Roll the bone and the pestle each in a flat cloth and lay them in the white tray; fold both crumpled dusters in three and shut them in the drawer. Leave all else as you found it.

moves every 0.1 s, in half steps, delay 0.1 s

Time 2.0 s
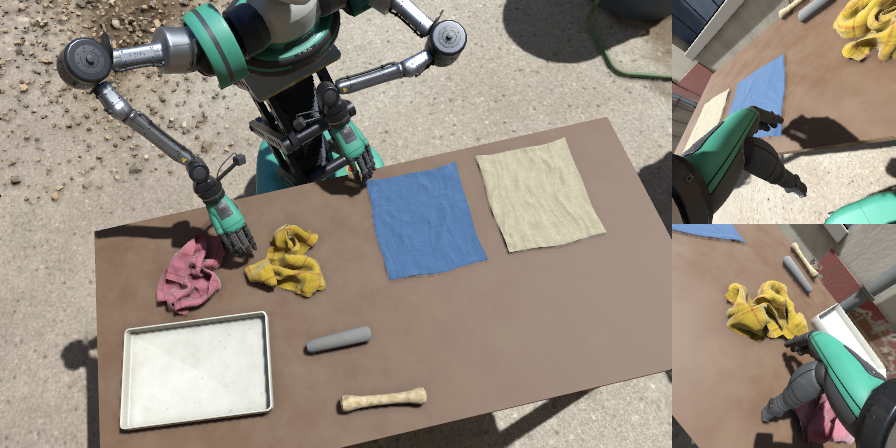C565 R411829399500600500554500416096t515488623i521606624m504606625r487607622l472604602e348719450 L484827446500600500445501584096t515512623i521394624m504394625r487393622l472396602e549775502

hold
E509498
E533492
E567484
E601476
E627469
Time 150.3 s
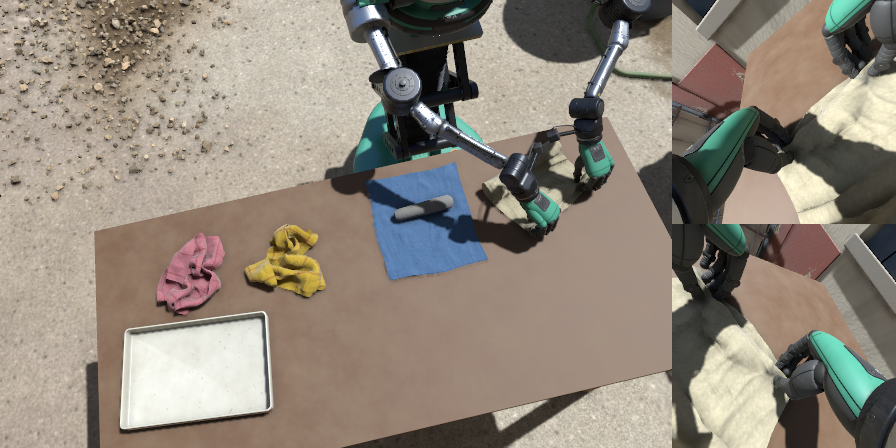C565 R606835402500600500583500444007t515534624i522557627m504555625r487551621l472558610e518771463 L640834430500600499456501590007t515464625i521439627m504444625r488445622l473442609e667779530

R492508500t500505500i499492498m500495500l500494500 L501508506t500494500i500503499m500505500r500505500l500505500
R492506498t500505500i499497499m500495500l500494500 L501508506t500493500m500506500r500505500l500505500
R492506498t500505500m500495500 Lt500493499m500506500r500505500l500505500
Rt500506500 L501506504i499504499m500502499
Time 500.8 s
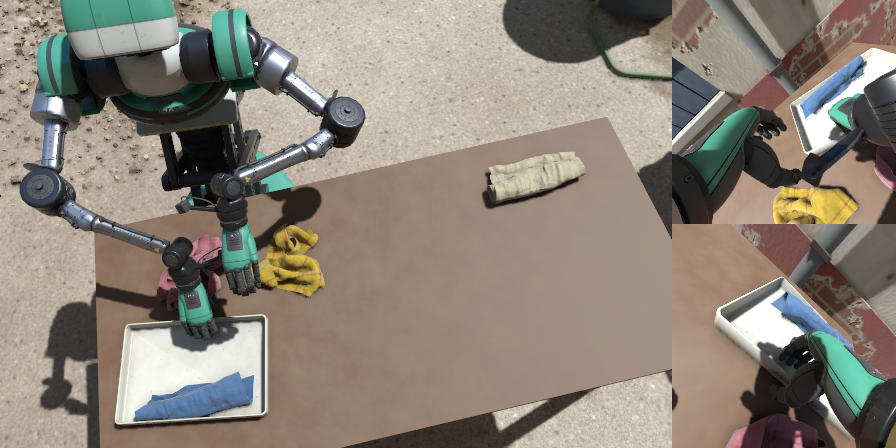C565 R396832340501600497521497402040t515519624i521574625m504574625r487574622l472577609e313766398 L423792355502598483488517598067t515494624i521412625m504412625r487411622l473414610e482770442

R498458502 L500500502
R494450503498500500500 L502500504
R485438504 L505500509
R477432507496502500500e470464498 L508498513
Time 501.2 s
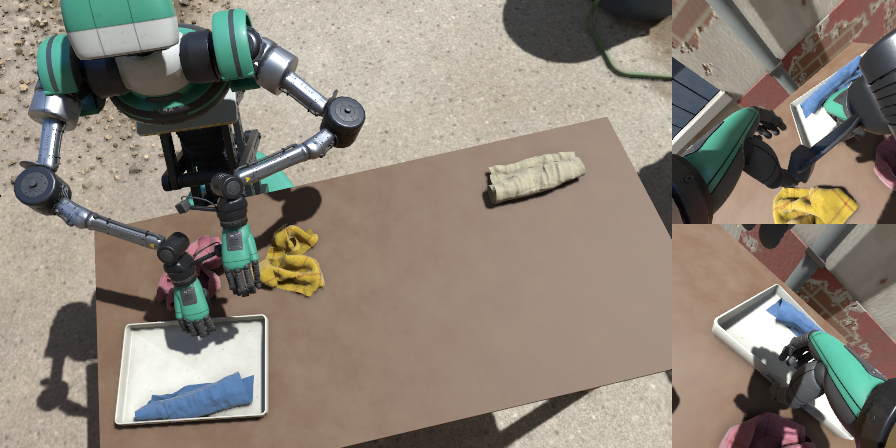C565 R395824340501600496521496402040t515519624i521574625m504574625r487574622l472577609e311763398 L423792355502598483488517598069t515495624i521411625m504411625r487410622l473412610e482770442

R469424510496502500500e460458501 L512498520
R460422513496502500500e451460504 L513498526
R450426514496502500500e442468509 L517500528
R442436517496502500500e438472513 L515500526
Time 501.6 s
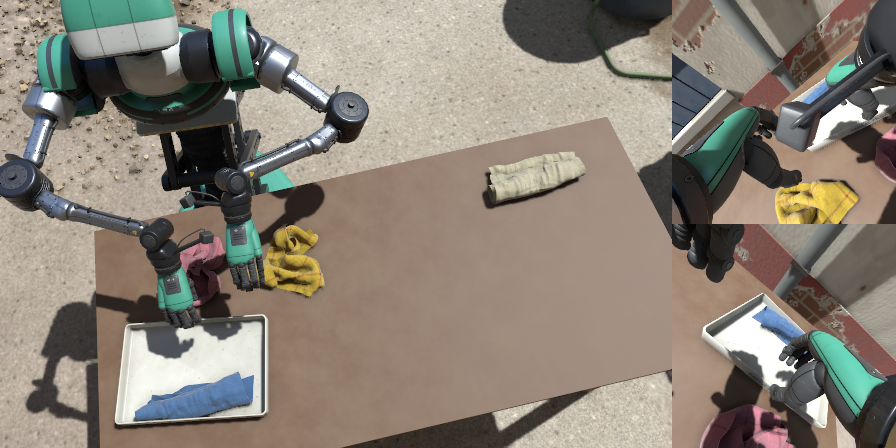C565 R390809342501600493520493402040t515519624i521574625m504574625r487574622l472577609e303755398 L425792359502598482488518598069t515495624i521411625m504411625r487410622l473412610e485770445

R429450520496502500500e429478520 L515498524502500500500
R419466522498502500500e420486527 L515500524
R411476523498504500500e415490534 L515498524
R408484525e417494540 L515500526502500500500
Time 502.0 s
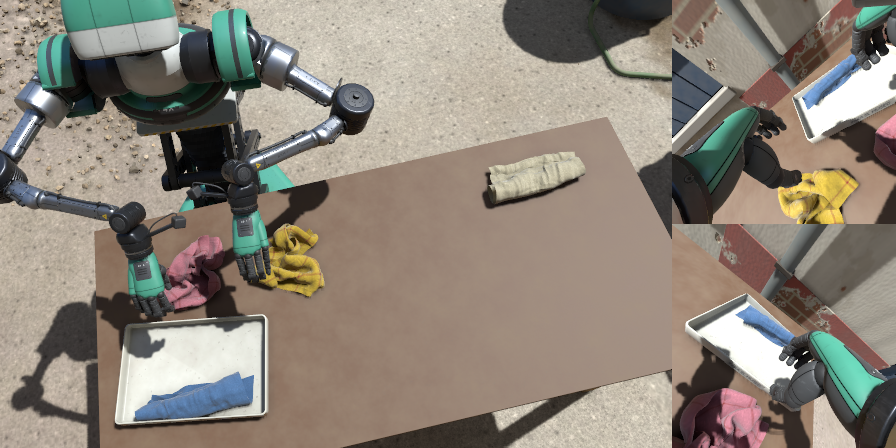C565 R376799345502599490518490402040t515519624i521574625m504574625r487574622l472577609e289751402 L428792364502599483488517598069t515495624i521411625m504411625r487410622l473412610e488768450

R409484523498502500500e418496546 L515498526
R409484523498502500500e419496553 L515498524502500500500
R406486525 L515500524
R406484525500504500500 L515500524502498500500
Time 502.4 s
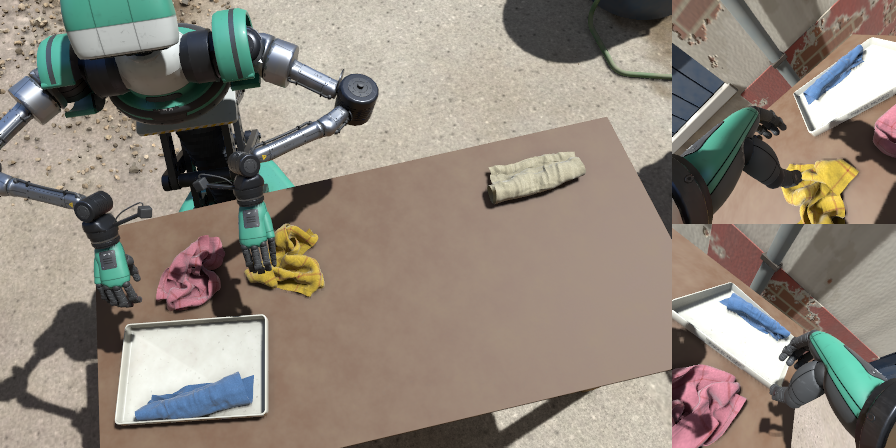C565 R357795350502599488516488402040t515519624i521574625m504574625r487574622l472577609e272750411 L431792369502599484488516598069t515495624i521411625m504411625r487410622l473412610e491767456

R407484523500504502500 L515500524502498500500
R409484523498504502500 L515500524
R419486522 L513500522502500500500
R431488520500502500500 L512498520
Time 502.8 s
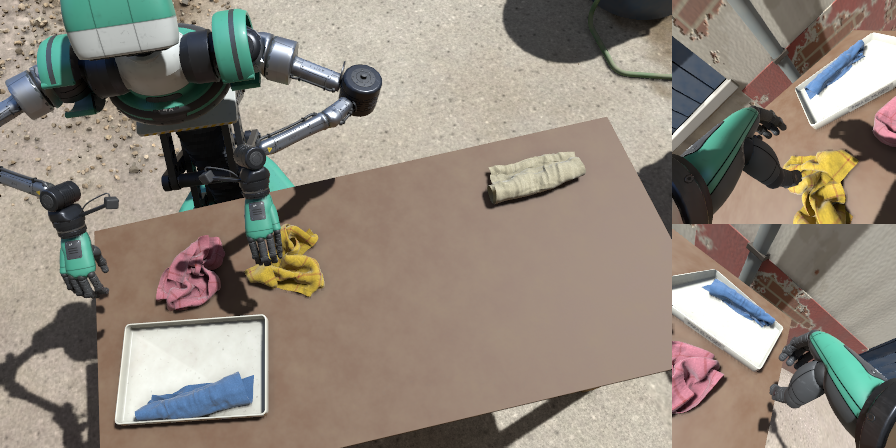C565 R339792355501599487514487402040t515519624i521574625m504574625r487574622l472577609e258750425 L434792374501599485488515598069t515495624i521411625m504411625r487410622l473412610e494765461

R450492514500502500500 L508498513502500500500
R467496508 L507500507
R485498504
L502500502
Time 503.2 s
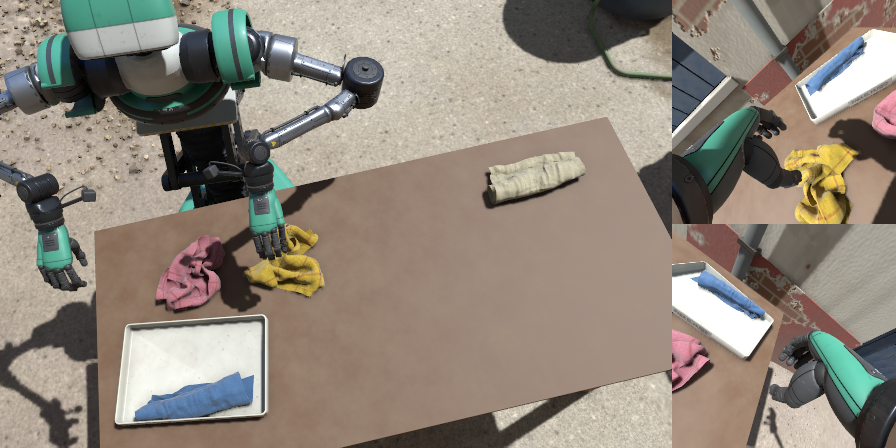C565 R327790358502599486512486402040t515519624i521574625m504574625r487574622l472577609e251751435 L436792377501599486487514598069t515495624i521411625m504411625r487410622l473412610e495763465

hold
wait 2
B500501500
B500505501
B499510501
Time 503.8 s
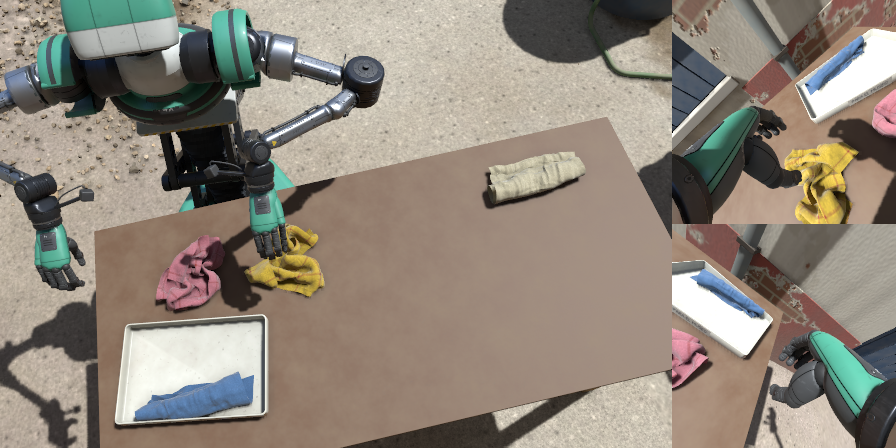C565 R327790358502599486513486402040t515519624i521574625m504574625r487574622l472577609e251751436 L437792377501599486487514598069t515495624i521411625m504411625r487410622l473412610e495763465

B499516502
B498522503
B498527504
B498532504
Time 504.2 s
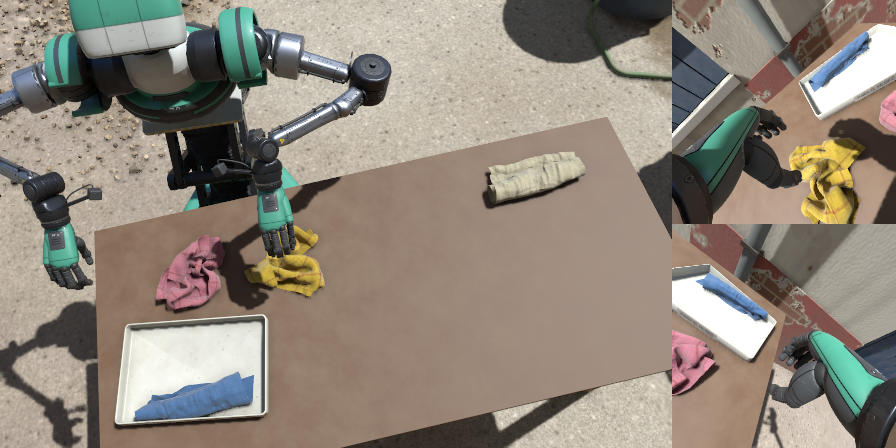C565 R333790359502599486513486402040t515519624i521574625m504574625r487574622l472577609e257751436 L442792378502599486487514598069t515495624i521411625m504411625r487410622l473412610e501763467

R502498500 B498537505
B497542505
B497546506
B496550507
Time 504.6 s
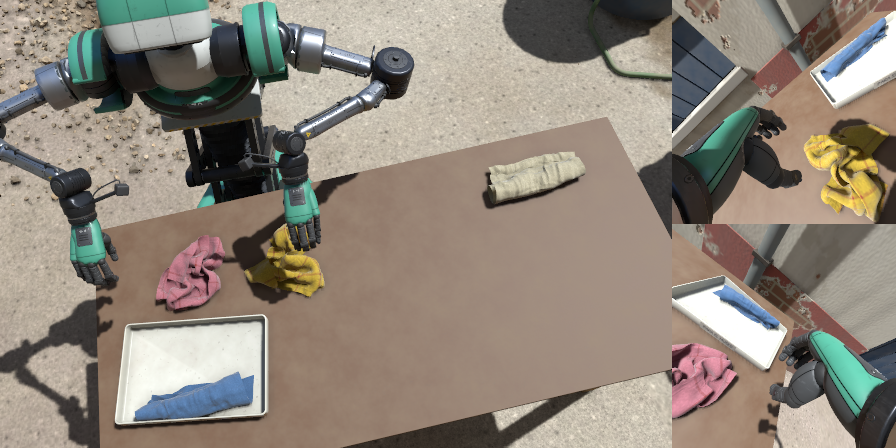C565 R349790361502599486514486402040t515519624i521574625m504574625r487574622l472577609e272751437 L458792382502599486486514598069t515495624i521411625m504411625r487410622l473412610e515763471

B496554508
B496557507
B496560507
B495562508
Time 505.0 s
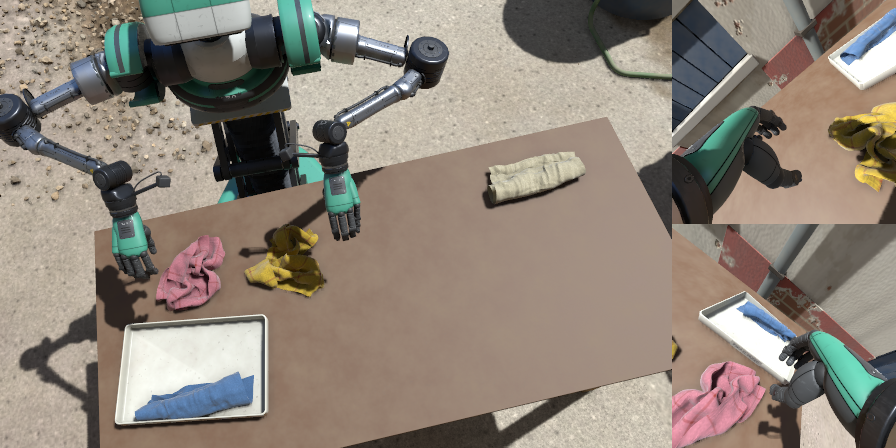C565 R373790365502599486516486402040t515519624i521574625m504574625r487574622l472577609e294751439 L481792388502599486484514598069t515495624i521411625m504411625r487410622l473412610e537763478

B495564509
B495566509
L500498500 B495567509
B495568509
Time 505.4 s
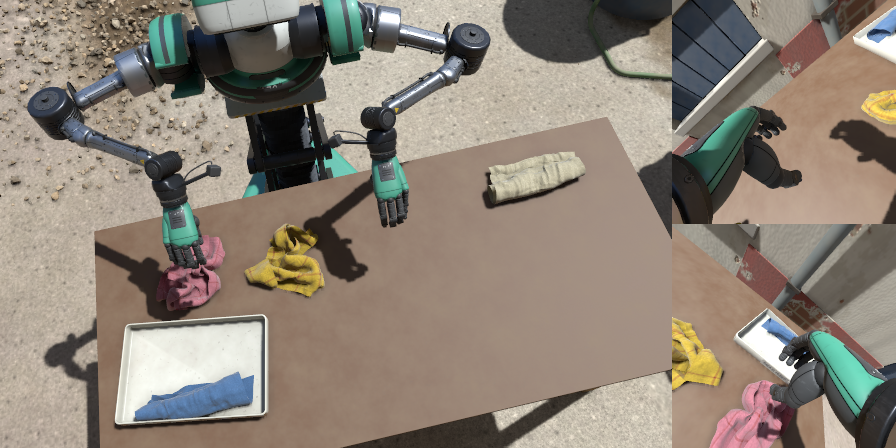C565 R401790370502599486519486403040t515519624i521574625m504574625r487574622l472577609e320751443 L509792396502599486481514597069t515495624i521411625m504411625r487410622l473412610e562763488

B495567509
B495567509
B495566509
B495566509
